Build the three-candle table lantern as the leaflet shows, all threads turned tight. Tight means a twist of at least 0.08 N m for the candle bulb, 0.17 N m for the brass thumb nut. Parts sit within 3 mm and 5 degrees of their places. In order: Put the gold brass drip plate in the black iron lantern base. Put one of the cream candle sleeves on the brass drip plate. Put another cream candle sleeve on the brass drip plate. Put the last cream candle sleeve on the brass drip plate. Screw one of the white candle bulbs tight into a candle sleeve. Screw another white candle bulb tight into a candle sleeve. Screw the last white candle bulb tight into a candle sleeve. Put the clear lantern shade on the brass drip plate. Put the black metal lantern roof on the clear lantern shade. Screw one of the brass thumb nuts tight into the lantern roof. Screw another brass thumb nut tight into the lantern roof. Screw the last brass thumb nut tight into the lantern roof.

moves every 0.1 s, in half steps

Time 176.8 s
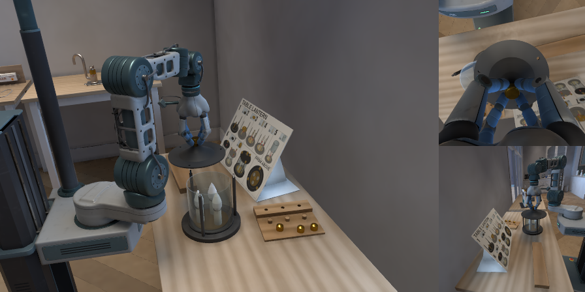C525 R477629536500600501566499575023t500480657i521500658m500522657r479500657e444557474

R540484398
R539488399
R532510412498502499500
R525530430
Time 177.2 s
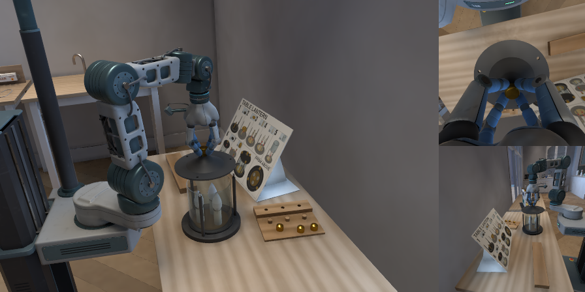C525 R484630516500600500566500575023t500480657i521500658m500522657r479500657e438557462

R516536459
R508530486
R501518498
hold
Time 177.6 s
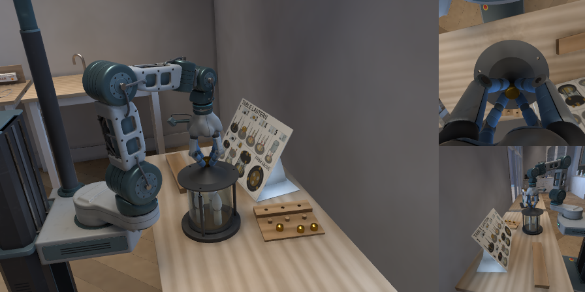C525 R486636513500600500567500575023t500480657i521500658m500522657r479500657e437557461

hold
hold
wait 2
R499496502
hold
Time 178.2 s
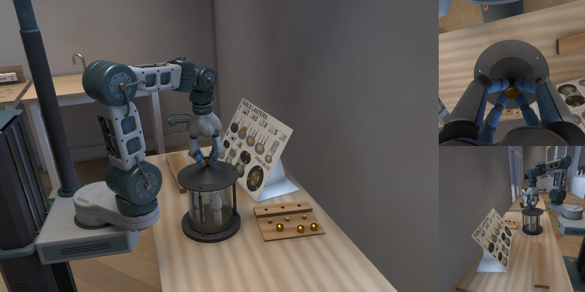C525 R486636513500600500567500575023t500480657i521500658m500522657r479500657e437557461

hold
hold
R498504499502504501500
R497512497
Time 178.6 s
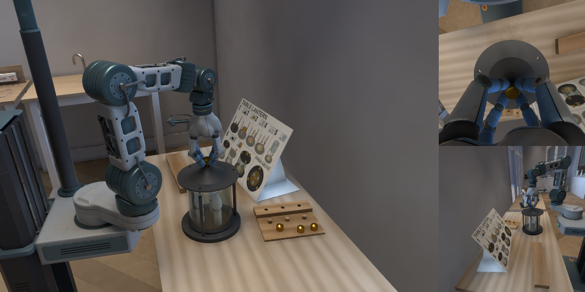C525 R486637513500600500568500574023t500480657i521500658m500522657r479500657e437557461

R497514497502504501500t500520490i469501482m501469482r527501484
R498512499
R500510500
R500510500
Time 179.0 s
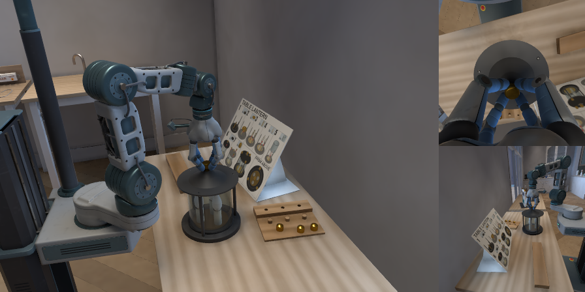C525 R486640513500600501569499573023t500480657i521500658m500522657r479500657e437557461

R500510500
R500508500
R500504500
hold
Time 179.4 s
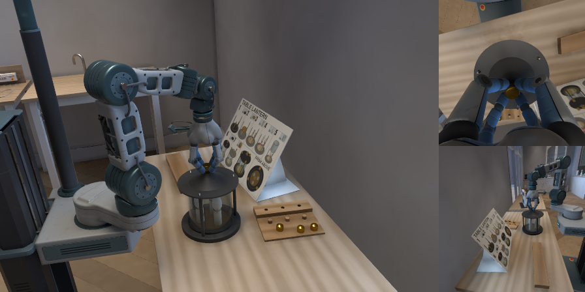C525 R486642513500600501569499573023t500480657i521500658m500522657r479500657e437557462

hold
R500500500t500510495i484501492m501484492r514501493
Rt500499500i500500499m500499500r499500500
Rt500498500i502500500m500502500r498500500
Rt500496500i504500500m500504500r496500500
Rt500493500i507500500m500506500r493500500
Rm500506499r493500500
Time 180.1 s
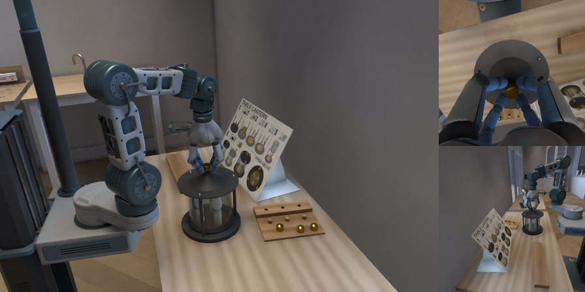C525 R486642513500600501569499573034t500473658i527500658m500527658r473500657e437557462

Rt500496500i504500500m500503500r497500501
Rt500499500
R500492500
R500476500i499500500
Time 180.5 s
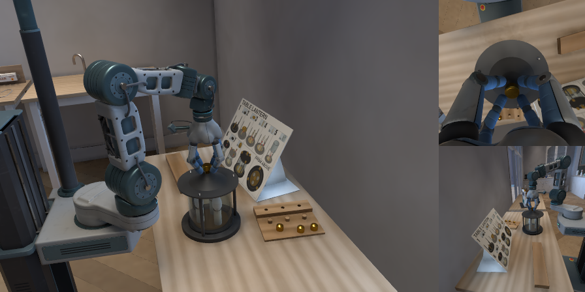C525 R486640513500600501569499573039t500471658i529500658m500529658r471500658e437557462

R507454498500496500500
R519434495500492500500
R545446490500484500500e517498507
R576482480500472500500
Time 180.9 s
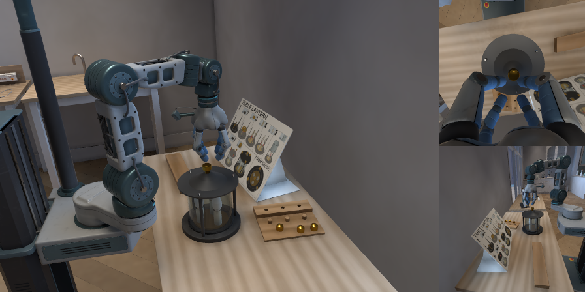C525 R492629511500600501562499579039t500471658i528500658m500529658r471500658e438557461

R598518474498464499500
R606534475498460499500
R604538476498460499500
R601542473501462498500
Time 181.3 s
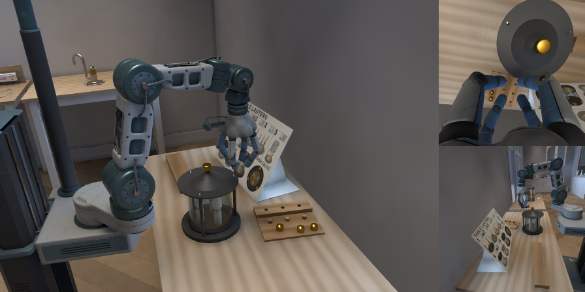C525 R514636506499600501537500593039t500471658i528500658m500529658r471500658e451559469

R600550475501464498500
R593560476499466497500
R583572479499468497500
R573584483499472497500
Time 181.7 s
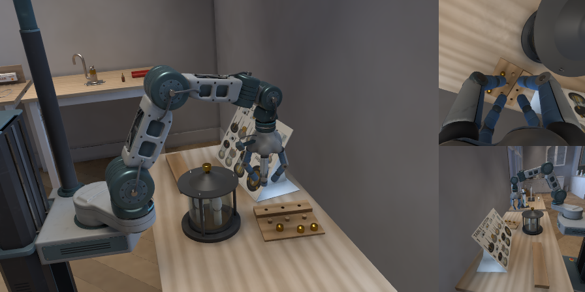C525 R532649501499600500513500599039t500471658i528500658m500529658r471500658e467565473

R561594487499478497500
R547602488499484497500
R533604492500488496500
R519600495501492496500e538540506
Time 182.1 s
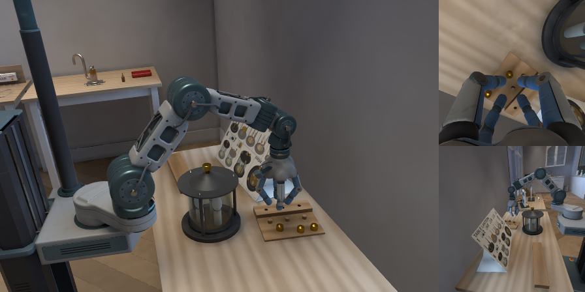C525 R541670499499600500502500600039t500471658i528500658m500529658r471500658e479573477

R510582497501496498500e527538502
R505556498
R500532500
R498514499
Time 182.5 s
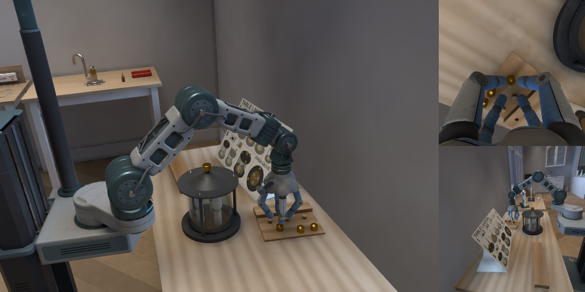C525 R542681499500600500501500600039t500471658i528500658m500529658r471500658e484579477

hold
hold
hold
R502512501t500503499i495500498m500495498r505500498
R503526499t500508497i487500495m500487495r513500495
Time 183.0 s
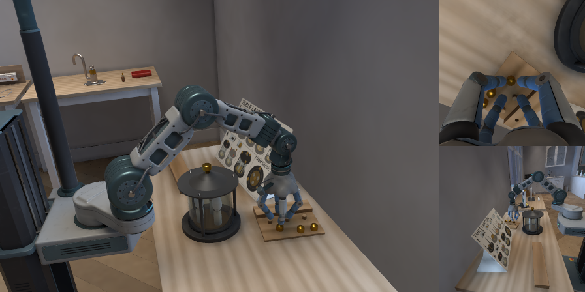C525 R542682498500600500501500600038t500472658i528500658m500528658r472500658e484580477

R501534498t500504499i494500498m500494498r506500498
R501536498t500508497i488500495m500488495r512500495
R501534498t500497502i506500503m500505503r494500503
R500528500i507500503m500506503
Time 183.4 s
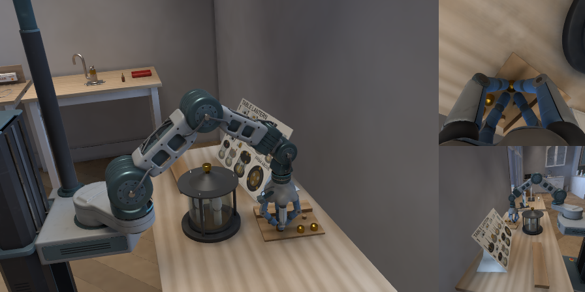C525 R543689498500600500501500600020t500479655i517500654m500518654r482500654e487583478

R500514500
hold
R500500500
hold
Rt500506500i495500500m500495500r505500500
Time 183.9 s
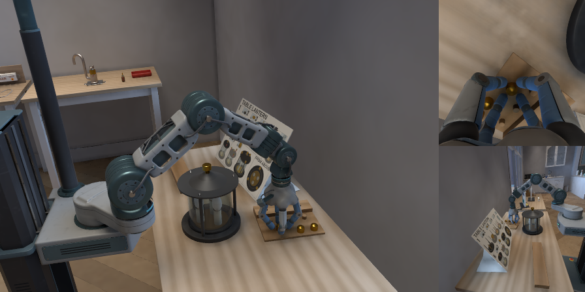C525 R543691498500600500501500600032t500474658i526500658m500525657r474500658e488584478

hold
Rt500506500i495500500m500495500r506500500
Rt500503499i497500499m500497499r504500499
R500496500t500505497i493500496m500493496r508500496
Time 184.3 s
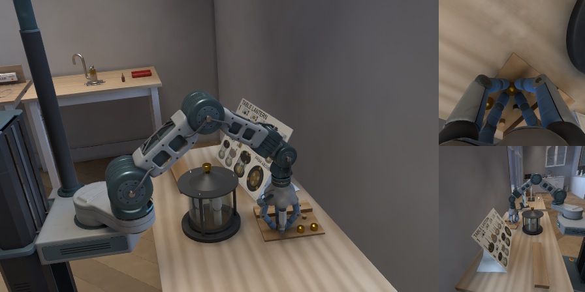C525 R543691498500600500501500600022t500480658i521500657m500521657r479500658e488584478

R500482500t500508496i488500494m500488494r512500494
R500462500i489500495
R500432500t500505498i492500497m500491496r508500496
R497406501t500506498m500491496r509500496
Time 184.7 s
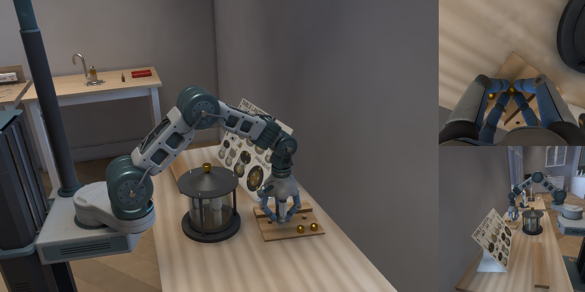C525 R543681498500600500501500600020t500481657i519500656m500519656r481500657e485580477

R495390502500496500500t500507497i490500495m500489495r511500495
R487386506500490500500t500508496i488500494m500488494r512500494
R477388510499480502500m500487494r513500494
R464390516499470502500t500508496
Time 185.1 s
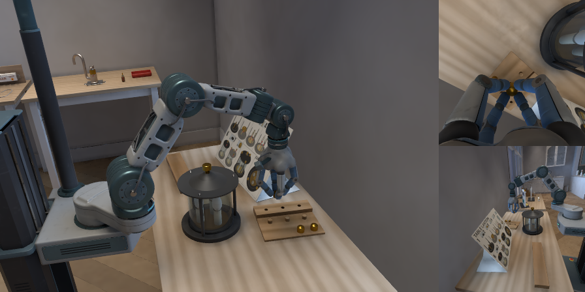C525 R539657499500600500491500600019t500481657i519500656m500519656r481500657e476570475

R447400525500458500500
R431412529500448500500
R416428534499436502500
R407442539499428502500
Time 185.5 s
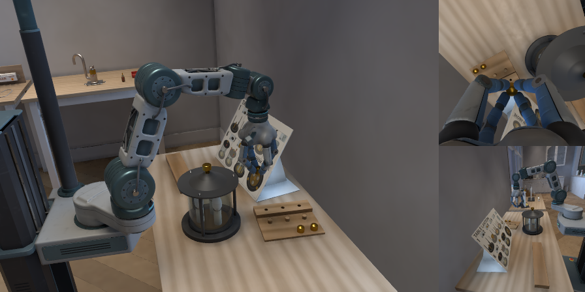C525 R524639506501600500452500588019t500481657i519500656m500519656r481500657e462563473

R400458542499422502500
R395466545499418502500
R393470544499416502500
R394472547499416502500
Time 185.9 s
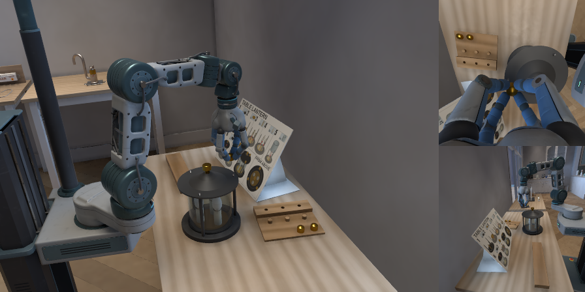C525 R502632515501600500411501546019t500481657i519500656m500519656r481500657e448558469

R394472547499416502500
R392474546499416502500
R393488544499418502500
R400508542499422502500
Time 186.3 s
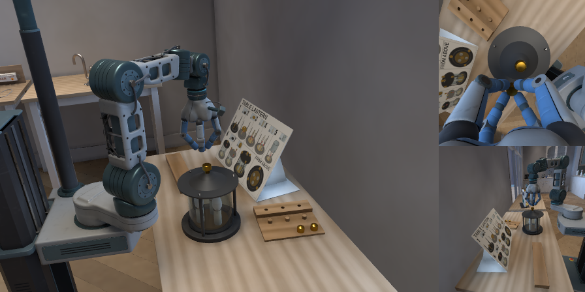C525 R480628524501600500401501488019t500481657i519500656m500519656r481500657e440557465

R425544533501440503500
R453570522501462503500
R477568510501482503500
R490548505
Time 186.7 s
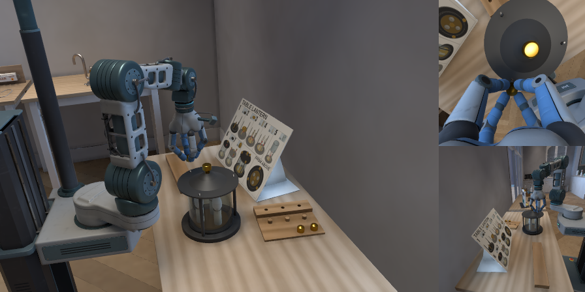C525 R471640528500600500407500464019t500481657i519500656m500519656r481500657e440557465

R497524501500498500500
hold
Rt500505498i493500497m500492496r508500496
R500500500
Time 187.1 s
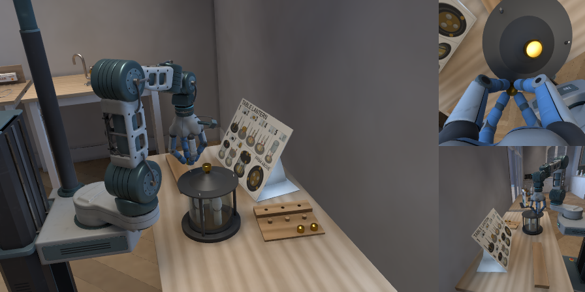C525 R471642528500600500407500464019t500481657i519500656m500519656r481500657e441557466

R501500498500498500500
R500504500500486500500m500491496
R500510500500472500500
R501516498500456500500
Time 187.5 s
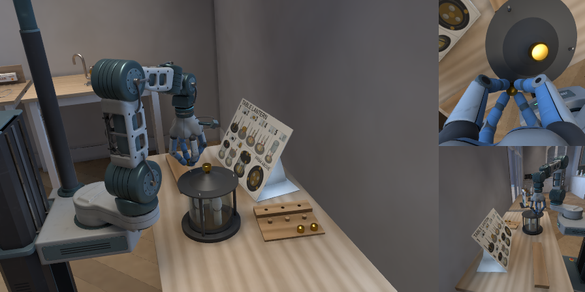C525 R471644528500600500413500451019t500481657i519500656m500519656r481500657e441557466

R501518498500446500500t500506497i491500495m500490495r510500495
R501518498500454500500t500507497i489500495m500488495r512500495
R500514500500468500500t500508496i488500494m500487494r513500494
R500512500
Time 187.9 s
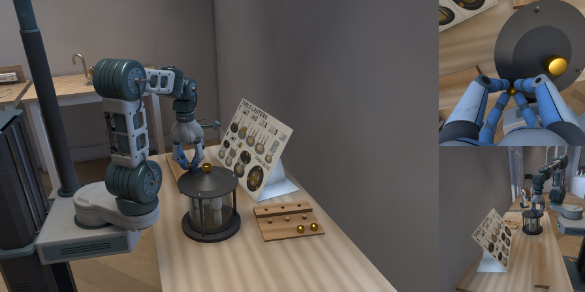C525 R471647528500600500431500427019t500481657i519500656m500519656r481500657e441557467

R500512500500496500500t500506497i490500496m500489495r511500495
R500512500t500505498i493500497m500492496r508500496
R500510500
R501506498
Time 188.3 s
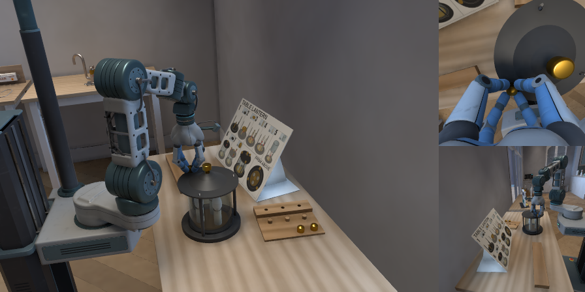C525 R471649528500600500432500427019t500481657i519500656m500519656r481500657e442557468

hold
Rt500506497i491500496m500490496r510500495
Rt500507497i489500495m500488495r512500494
R500502500500508500500t500508496i488500494m500487494r513500493
R500504500500548500500
R501504498500592500500
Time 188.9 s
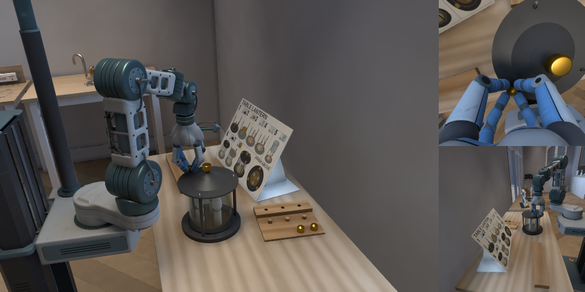C525 R471650528500600500423500437019t500481656i519500656m500519656r481500656e442557468

R501502498500616500500r513500494
R498502499500622500500
R498502499500622500500e493504502
R498502499500622500500
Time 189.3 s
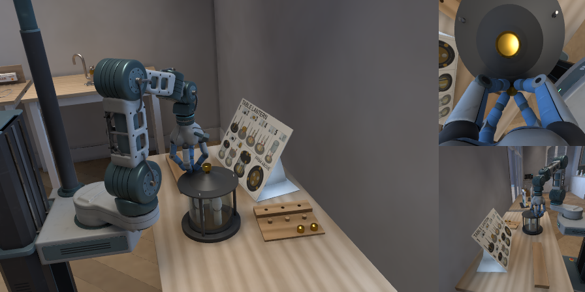C525 R471650528500600500401500517019t500481656i519500656m500519656r481500656e441557468

R498502499502622501500
R500504500499620502500
R498502499500620500500
R498502499500620500500
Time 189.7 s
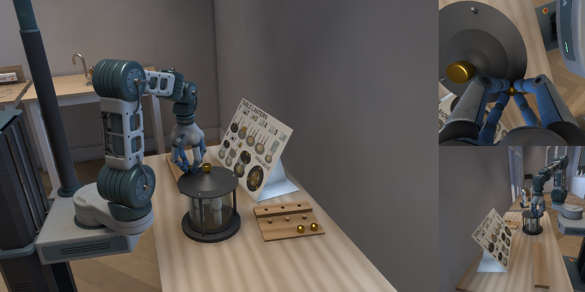C525 R471650528500600500450500586019t500481656i519500656m500519656r481500657e441557468

R497504501500620500500
R499504502499622502500
R499502502499622502500
R499502502500620500500
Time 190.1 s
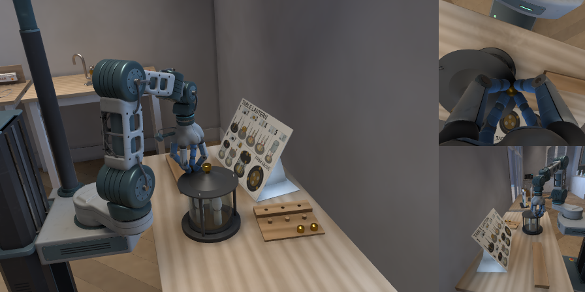C525 R471650528500600500534500594019t500481656i519500656m500519656r481500657e441558468

R499504502500620500500e493506502
R499502502502620501500
R499502502502622501500
R499504502500620500500
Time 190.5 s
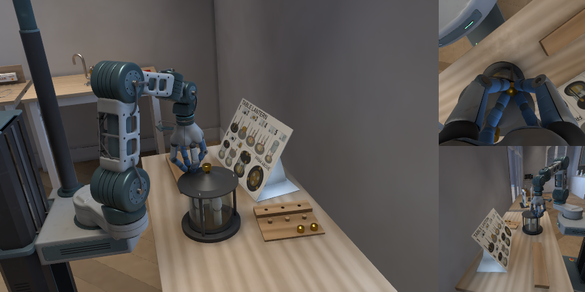C525 R471650528500600500594500534019t500481656i519500656m500519656r481500657e440558468

R499502502500620500500
R501502503500620500500
R502504501502620501500
R502502501502620501500
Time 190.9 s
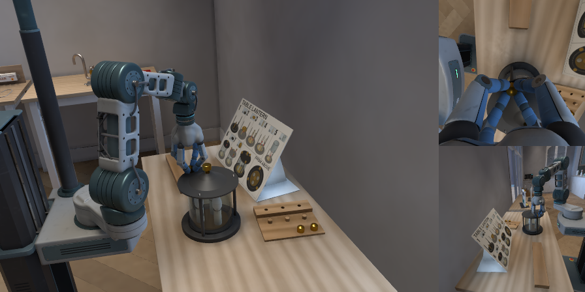C525 R471650528500600500586500450019t500481656i519500656m500519656r481500657e440559469

R502502501500620500500e492506503
R502504501500620500500
R500502500500620500500
R502502501500612500500
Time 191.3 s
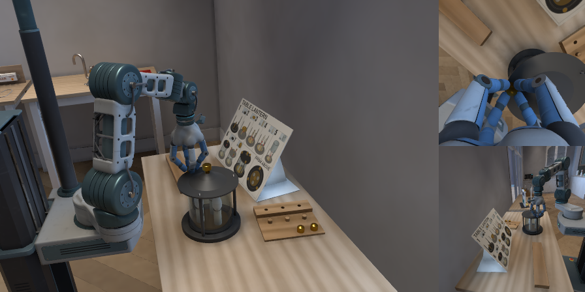C525 R471650528500600500517500402019t500481656i519500656m500519656r481500657e438559469

R500502500500572500500
R500502500501528498500
R500504500500506500500
hold
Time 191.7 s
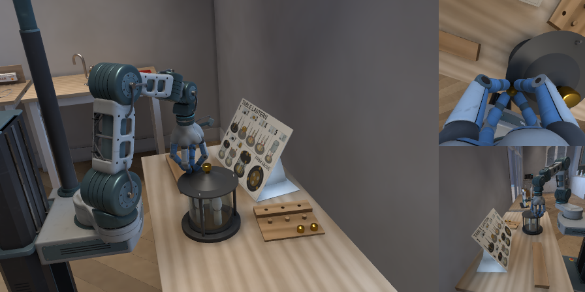C525 R471650528500600500485500401019t500481656i519500656m500519656r481500657e438560469

hold
Rt500505498i491500496m500490495r510500495
Rt500502500i497500499m500497499r503500499
Rt500499500i501500500m500501500r499500500
Rt500497500i503500500m500503500r497500500
Ri503500500m500503500r497500500
Rt500498500
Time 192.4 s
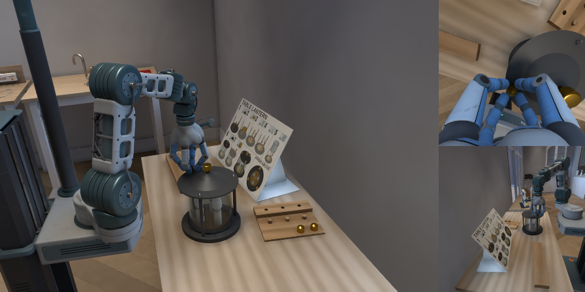C525 R471650528500600500485500401024t500479657i521500656m500522657r478500657e438560469

hold
Rt500498500i502500500m500502500r498500500
R500500500500492500500t500498500
R500498500500452500500t500497501i502500501m500502501
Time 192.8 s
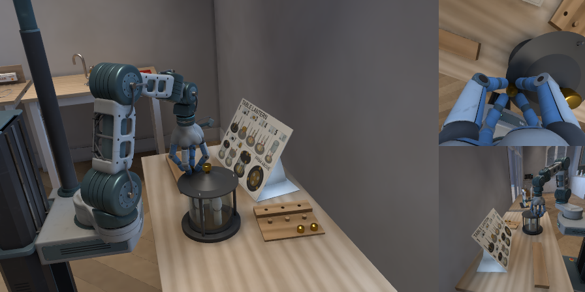C525 R471650528500600500491500400029t500476657i523500656m500524657r476500657e438560469

R500498500500408500500i502500501r499500501
R500500500500386500500
R500500500500382500500r499500500
R500500500500380500500
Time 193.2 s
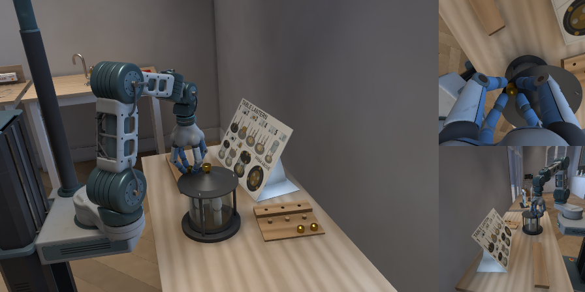C525 R471650528500600500567500425031t500475658i525500657m500525658r475500657e439559469

R500498500500380500500
R500500500500382500500e498502499
R500500500500382500500
R500498500500382500500
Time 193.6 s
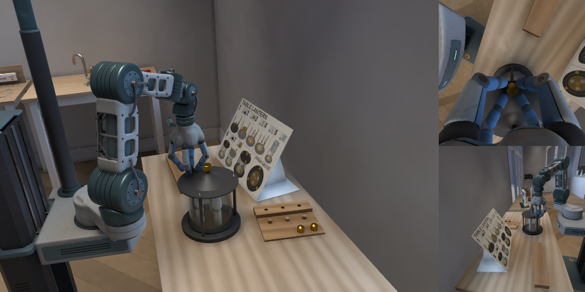C525 R470650528500600500600500503031t500475658i525500657m500525658r475500657e439559468

R502498501500382500500
R500500500500382500500
R498500499500382500500
R500500500498382499500
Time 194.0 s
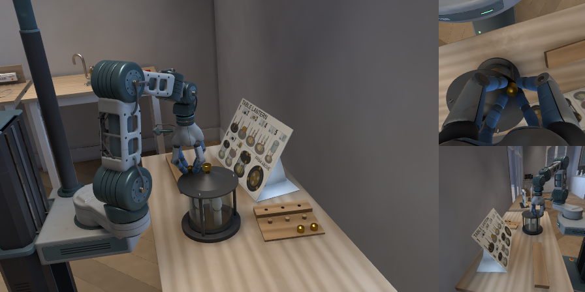C525 R471650528500600501563500578031t500475658i525500657m500525658r475500657e440558468

R500500500498382499500
R500500500500382500500
R500500500500380500500
R500500500500380500500
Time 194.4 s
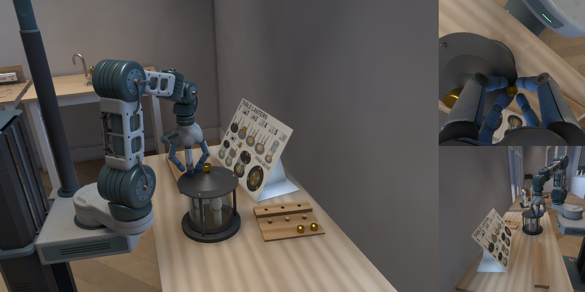C525 R471650528500600500480500598031t500475658i525500657m500525658r475500657e441558468

R500500500498382499500
R500498500500382500500
R500498500500382500500
R500500500500382500500
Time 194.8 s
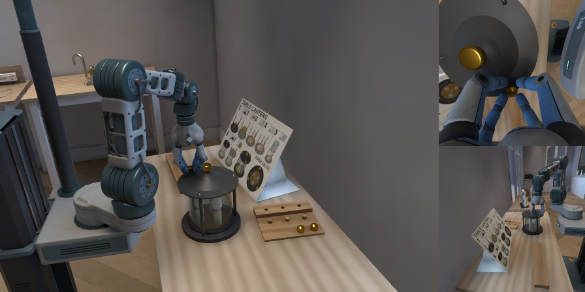C525 R471650528499600500413499549031t500475658i525500657m500525658r475500657e441557468

R500500500501382498500
R500498500501382498500
R500498500500382500500
R500500500500380500500
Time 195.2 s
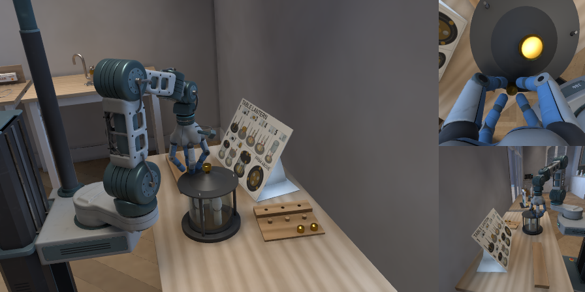C525 R471649528499600500406500465031t500475658i525500657m500525658r475500657e442557468

R500500500500388500500
R498500499500430500500
R500500500500474500500
hold
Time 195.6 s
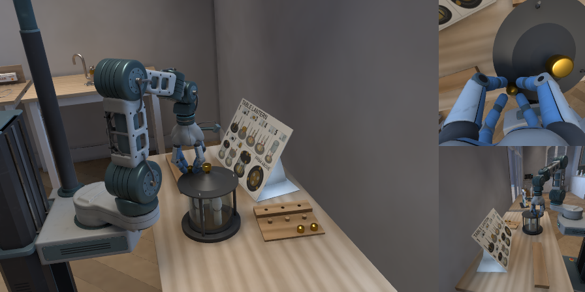C525 R471650528499600500430500429031t500475658i525500657m500525658r475500657e442557468

hold
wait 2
Rt500505500i495500500m500495500r504500500
hold
Rt500506500i495500500m500495500
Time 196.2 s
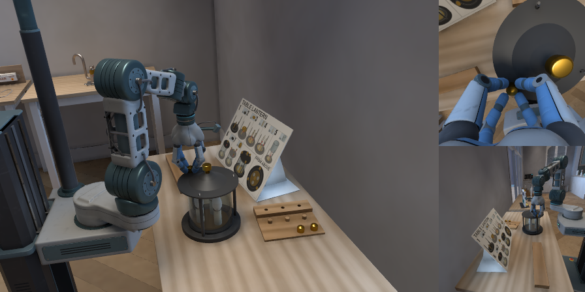C525 R471649528499600500429500429024t500479658i521500657m500521658r478500657e442557468

Rt500506500i495500500m500494500r504500500
Rt500501500i495500500m500499500r504500501
Ri500500499r504500500
Rt500504498i496500498m500495498r502500499
Rt500508497i492500496m500490496r506500496
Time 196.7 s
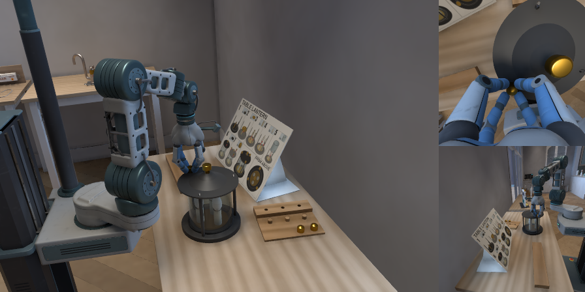C525 R471649528499600500429500429021t500480658i520500658m500520658r480500658e442557468

Rt500509497i490500496m500488495r507500496
Rm500489495r508500496
R498500499500526500500t500507497
R498500499500572500500
R500500500500606500500i490500496
